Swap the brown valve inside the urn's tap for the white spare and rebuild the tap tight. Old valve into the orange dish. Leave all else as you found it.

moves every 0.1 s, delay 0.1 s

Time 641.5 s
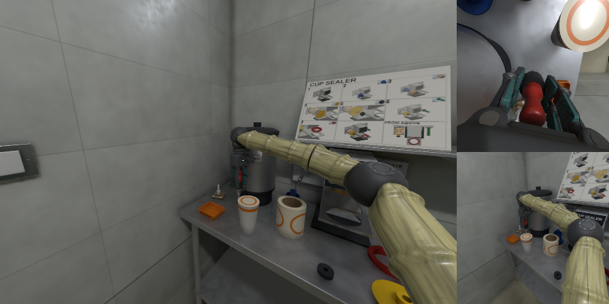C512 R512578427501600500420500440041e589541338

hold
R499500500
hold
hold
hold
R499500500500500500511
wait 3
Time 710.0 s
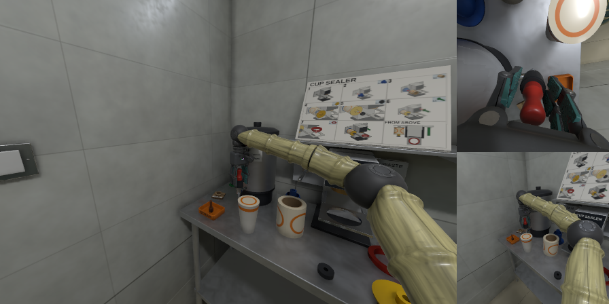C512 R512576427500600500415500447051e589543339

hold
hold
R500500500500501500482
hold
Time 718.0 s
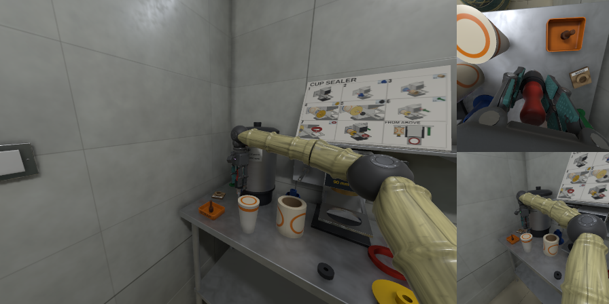C512 R512576427499600500454500589041e588535336

R500500499500551499500
R500500499500552499500
R500500499500552499500
R501500499499551499500
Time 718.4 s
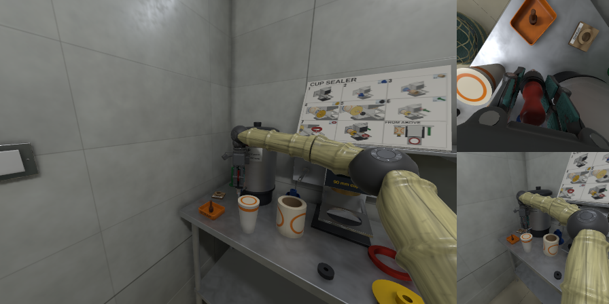C512 R512576427499600500529500596041e587530334

R501500499499552499500e492485494
R501500499500552499500
R500500499499552499500
R500500499499552499500
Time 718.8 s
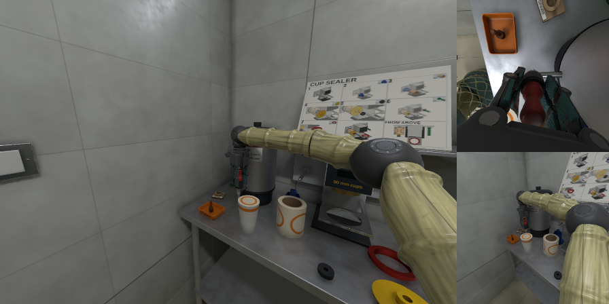C512 R512576427500600501587500549041e585525331

R500500499500542499500
R500500499500521499500
hold
hold
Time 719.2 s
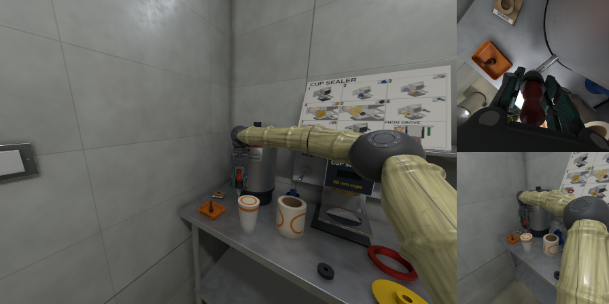C512 R512576427500600500600500494041e582521330

R501500499500500500511
hold
hold
hold
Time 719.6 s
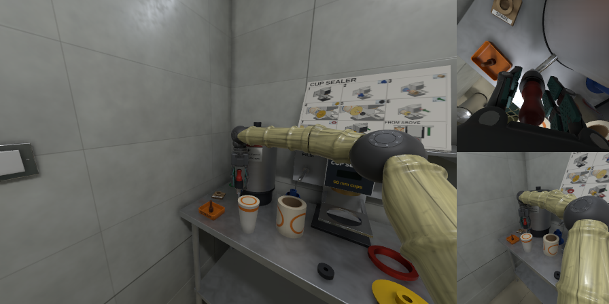C512 R512576427499600500600501493052e582521329

R499499499499498499500
R499499499499481499500
R499500500500461500500
R500501501500450501500
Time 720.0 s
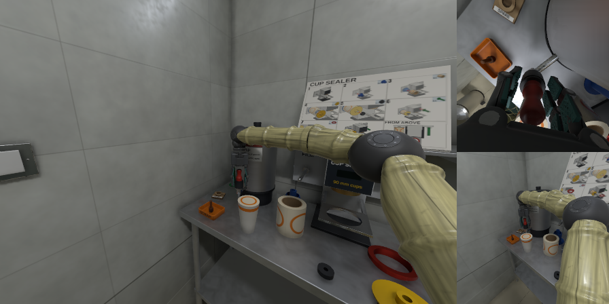C512 R512576427501600500600500504052e582521330

R501500500500448500500
R500500500500448500500
R499500499500449500500
R500500500500449500500
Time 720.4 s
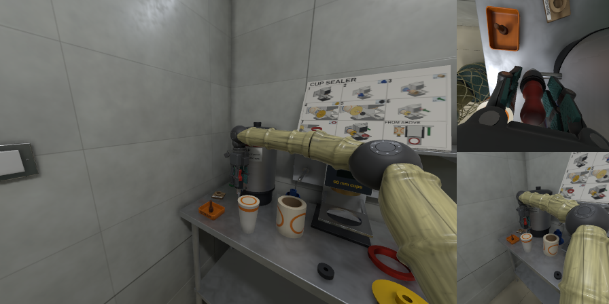C512 R512576427500600500569500572052e585527333

R500500500499448500500
R499500500499449500500
R499500500500449500500
R500500500500448500500
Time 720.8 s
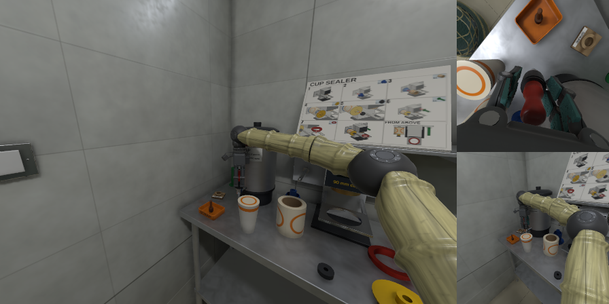C512 R512576427500600500500500600052e587532335

R500500499500448500500
R499500500499448500500
R499500500499449500500
R500500500500449500500
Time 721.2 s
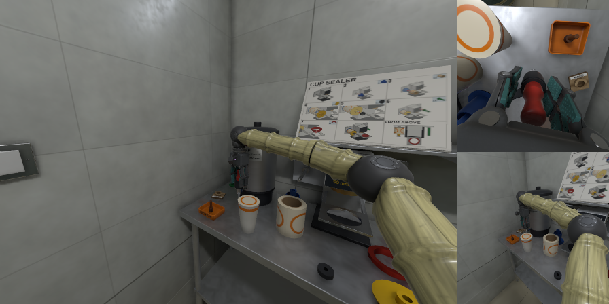C512 R512576427500600500430500572052e589537337

R500500500500449500500
R500499500500448500500
R499500500500448500500
R500500499499448500500
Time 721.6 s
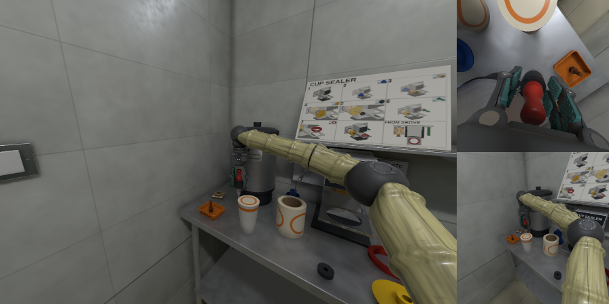C512 R512576427500600500400500503052e589541338

R500500500499451500500
R499500500500468500500
hold
hold
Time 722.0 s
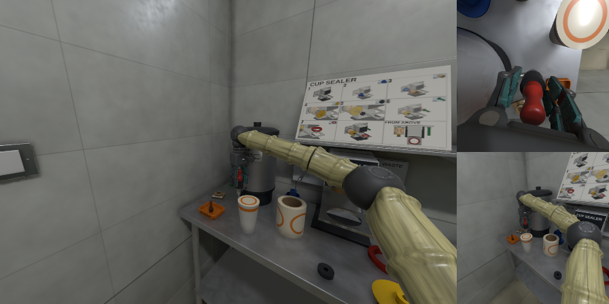C512 R512576427500600500419500441052e589544339

R500500500500500500500
hold
hold
R500499500500500500482
hold
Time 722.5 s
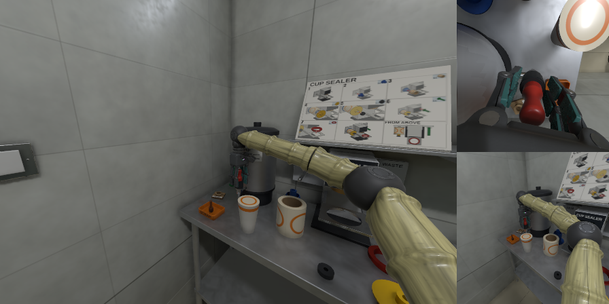C512 R512576427500600500420500439052e590544339

hold
hold
R500500499500503500500
R500500499500520500492
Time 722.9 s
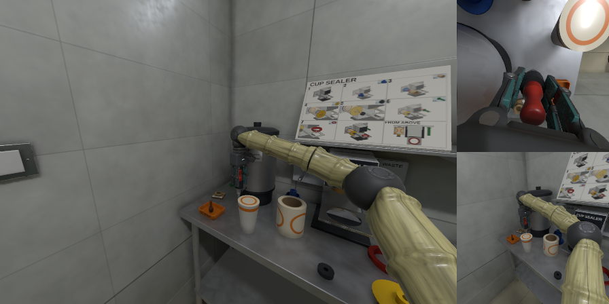C512 R512576427500600500420500440040e590544339

R500500499500539500500
R500500499500549500500
R500500499500551500500
R500500499500552500500
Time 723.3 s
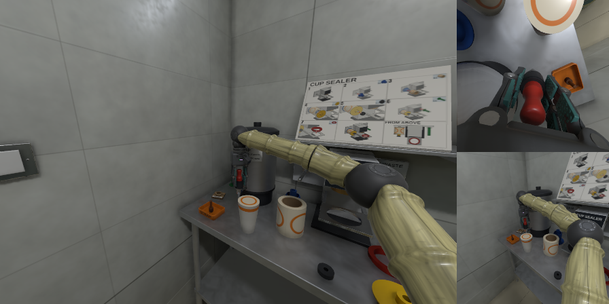C512 R512576427500600500400500493040e590542338

R500500499500552500500
R500500499500553499500
R500500499500553499500
R500500499500552499500
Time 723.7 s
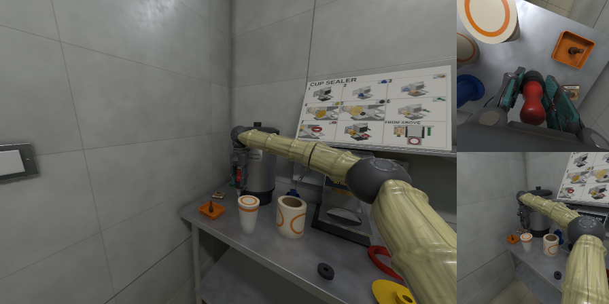C512 R512576427500600500424500564040e589538337

R500500499500552499500
R500500499500552499500
R500500499500552499500
R500500499500552499500
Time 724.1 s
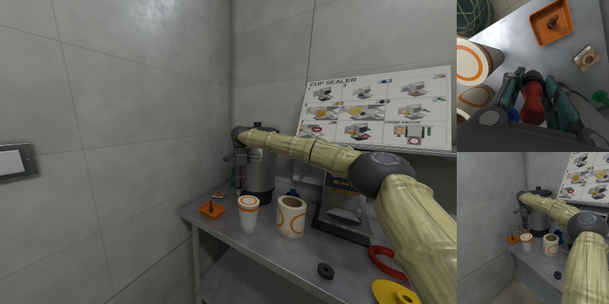C512 R512576427499600500490500600040e588534335

R500500499500552499500
R500500499500552499500
R500500499500552499500
R500500499500552499500e492484493
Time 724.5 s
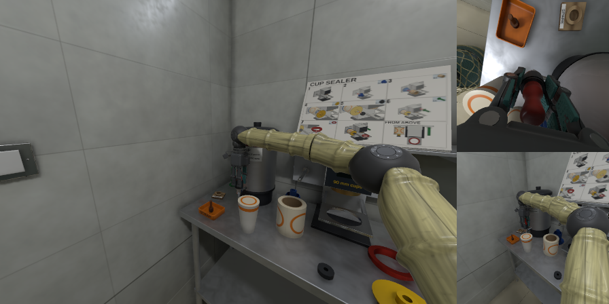C512 R512576427499600500562500578040e587529333

R500500499499552499500
R500500499499552499500
R500500499500550499500
R500500499500533499500
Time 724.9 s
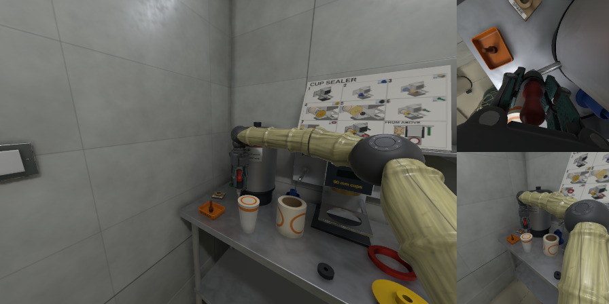C512 R512576427500600500599500513040e584523331

hold
hold
hold
R500500499499500499511
hold
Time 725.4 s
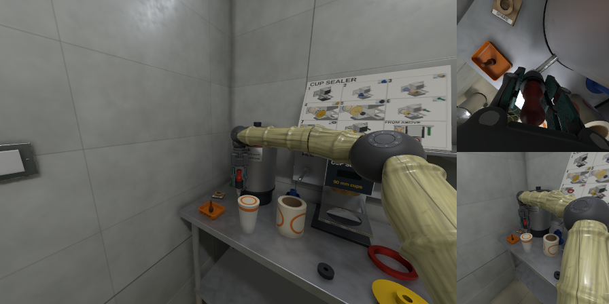C512 R512576427500600501600500493040e582521330

hold
R500500500500500500500
R500500500500491500500
R500500500500470500500
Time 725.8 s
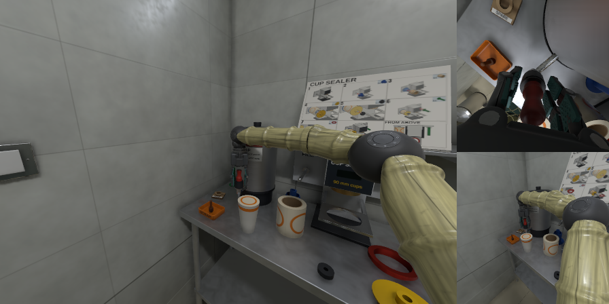C512 R512577427500600500600500493051e582521330

R500500500500454500500
R500500500500449500500
R500500499500449500500
R499500499500449500500
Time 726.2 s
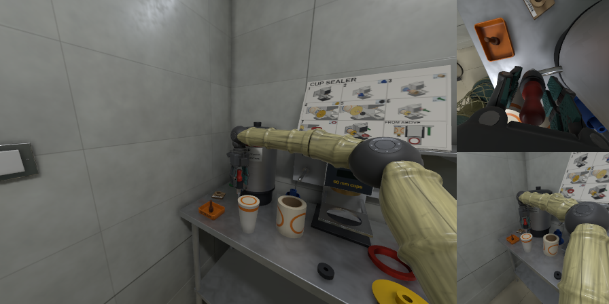C512 R512577427500600500587500549051e585525332

R500500500499448500500
R500500500499449500500
R500500500500449500500
R499499500500449501500
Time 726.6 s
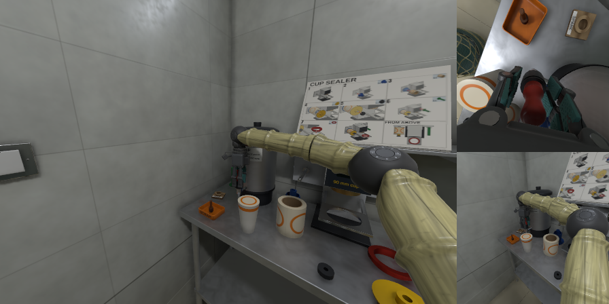C512 R512577427500600500528500596051e587531334

R499500500500448500500
R500501500500448500500
R499500499499449500500
R500500500499449500500
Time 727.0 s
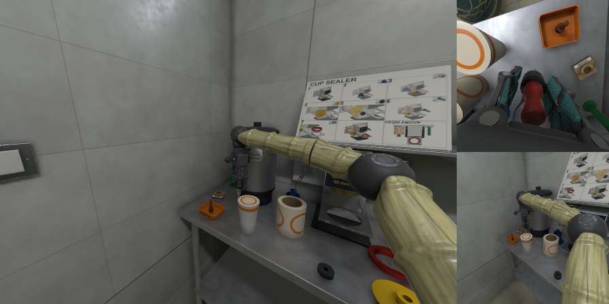C512 R512577427500600500453500588051e589536336

R499500500500449500500
R500500500500448500500
R500500500500448500500
R500500500500448500500
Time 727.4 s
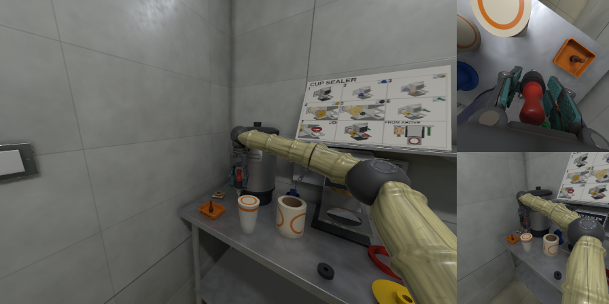C512 R512577427500600500405500531051e589540338

R499500499500449500500
R500500500500449500500
R500499500500458500500
R500499500500478500500
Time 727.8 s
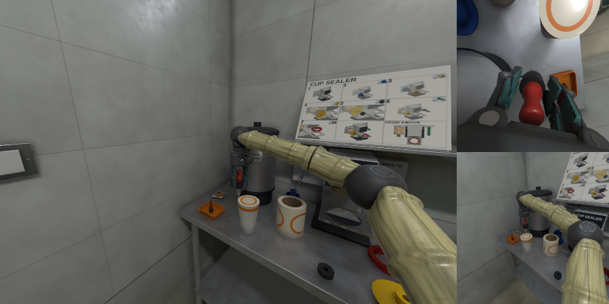C512 R512577427500600500410500456051e590544339

hold
hold
hold
R500500500500500500469
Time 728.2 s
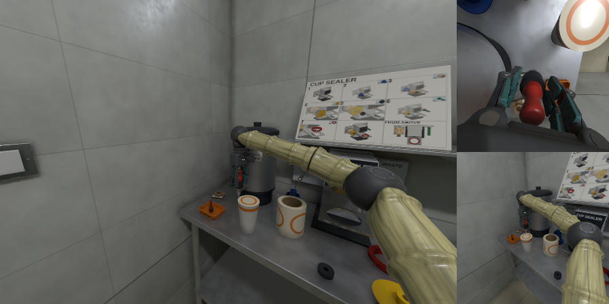C512 R512576427500600500420500440051e590544339

hold
hold
hold
R500500500500510500500
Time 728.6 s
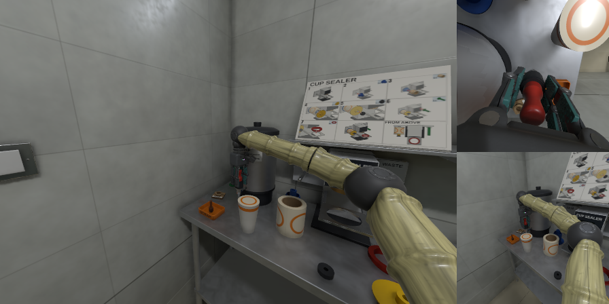C512 R512576427500600500420500439041e590544339

R500500500500530500500
R500500500500546500500
R500500500500552500500
R500500500500552500500
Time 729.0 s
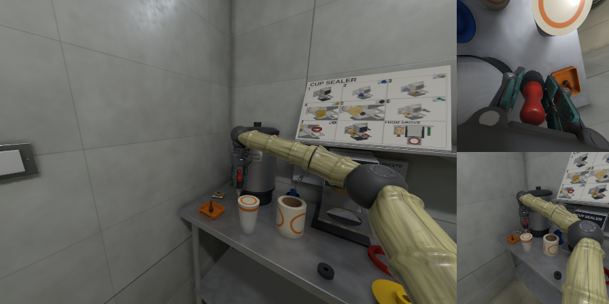C512 R512577427500600500401500484041e590543339

R500500500500552500500
R500500500500553500500
R500500500500552500500
R500500499500552500500
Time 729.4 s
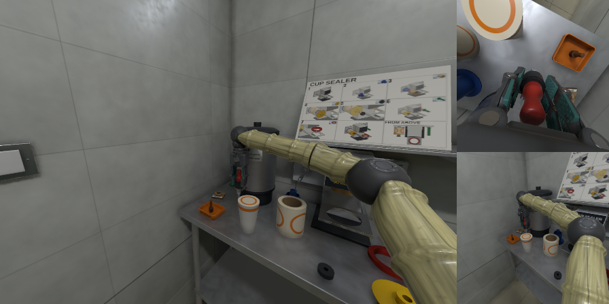C512 R512577427500600500419500558041e589539337

R500501499500552499500
R500501499500552499500
R500500499500552500500
R500501499500552500500
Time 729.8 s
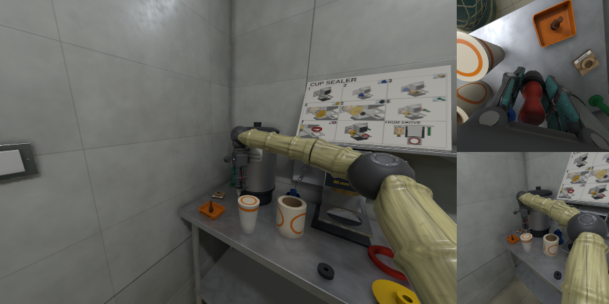C512 R512577427500600500482500598041e588535336

R500501499500552499500
R500501499500553499500
R500501499500552499500
R500500499500546499500
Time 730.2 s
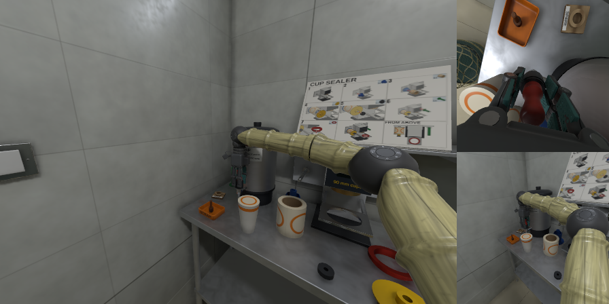C512 R512577427500600500557500582041e587530334

R501500499500536499500
R501500499500523499500
R500500499500510499500
hold
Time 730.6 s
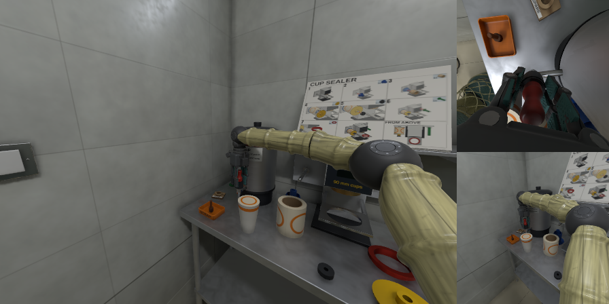C512 R512577427500600500587500548041e585526332

hold
R500500499500502499500
R500500499500505499500
R500500499500506499500
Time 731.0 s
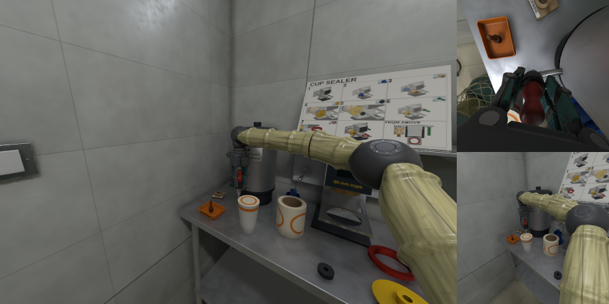C512 R512577427500600500589500546041e585526332

R500500499500507499500
R500500499500507499500
R500500499500506499500
R500500499500506499500
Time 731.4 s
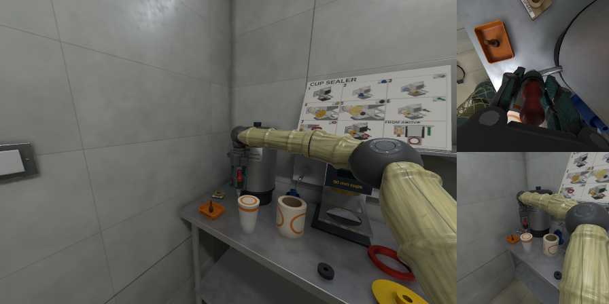C512 R512577427500600500593500536041e585525332

R500500499500507499500
R500500499500507499500e497495498
R500500499500506499500
R500500499500506499500
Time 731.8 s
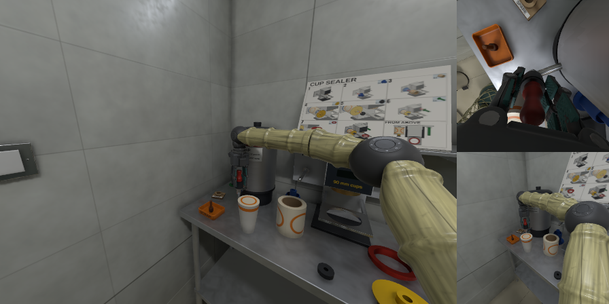C512 R512577427500600500596500527041e584524331

R500500499500507499500
R500500499500507499500
R500500499500507499500
R500500499500507499500
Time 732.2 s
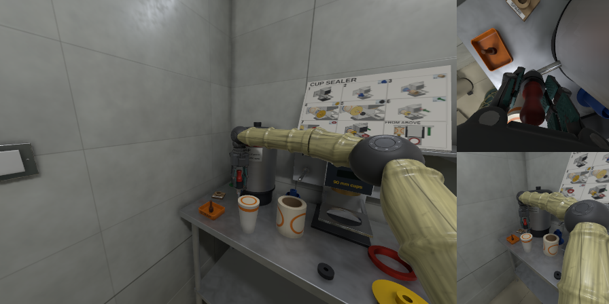C512 R512577427500600500598500518041e584523331

R500500499500507499500
R500500499500508499500
R500500499500509499500
R500500499500510499500
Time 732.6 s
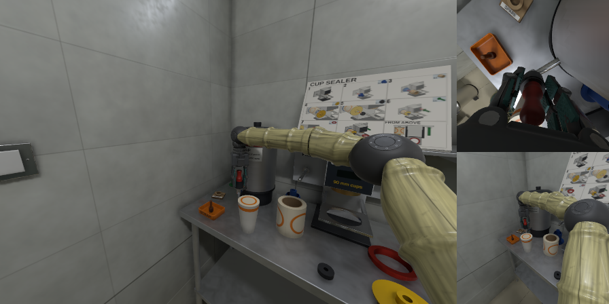C512 R512577427500600500600500508041e583523330

R500500499500510499500
R500500499500511500500
R500500499499510500500
R500500499499507500500
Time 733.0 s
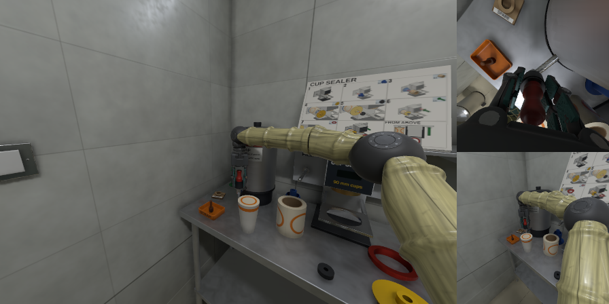C512 R512577427500600500600500495041e583522330

hold
hold
R500500500500500500500
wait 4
R500500500500500500536
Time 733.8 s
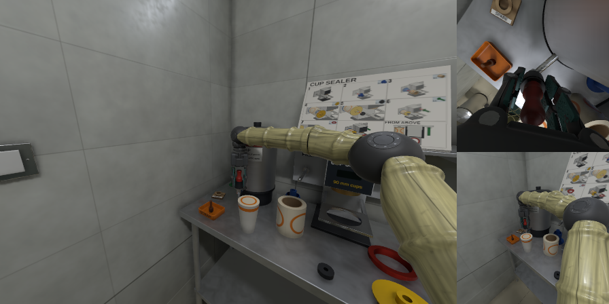C512 R512577427500600500600500492040e582522330

hold
hold
hold
R500498499
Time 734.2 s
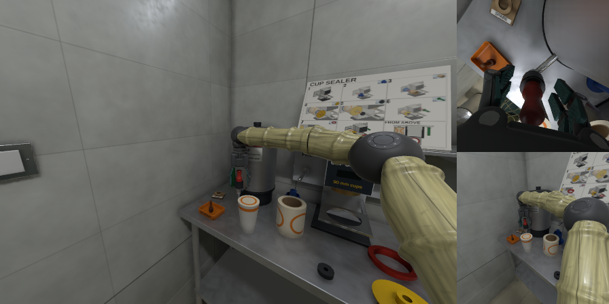C512 R512577427500600500600500492076e582522330

R500489499
R499478500
R499467500
R499459499501499500500
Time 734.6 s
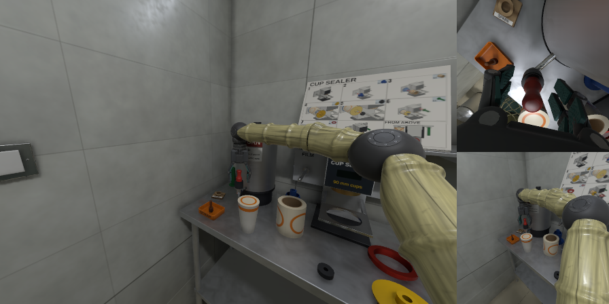C512 R512571427500600500600500492076e581520329

R498457494507497501500
R497462488513494502500
R496470482516492502500
R495478478517492502500
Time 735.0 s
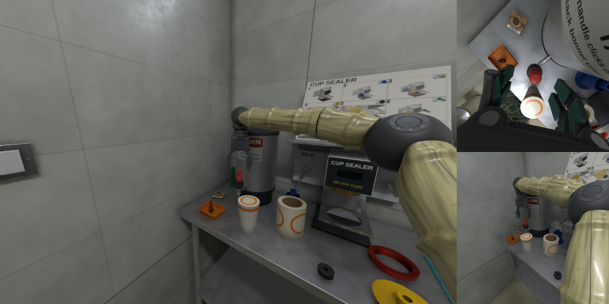C512 R511554424497599513600503498076e583512324

R493485476516492502500
R494488474516492501500
R493490472516492501500
R492490471516493501500
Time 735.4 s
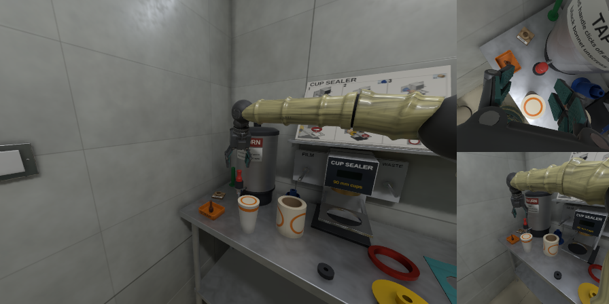C512 R508548413493593536599503511076e597503311

R493488472514494500500
R494488475511495500500
R496493485506497500500
R499498495
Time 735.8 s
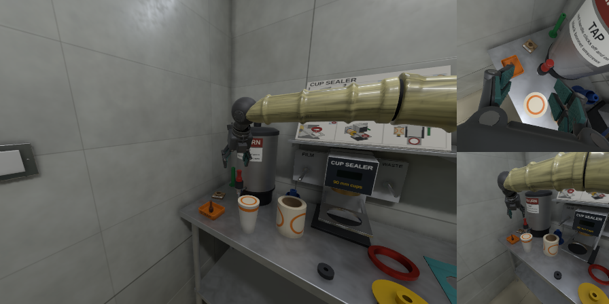C512 R505543402489584553598500520076e606497299

hold
hold
hold
hold
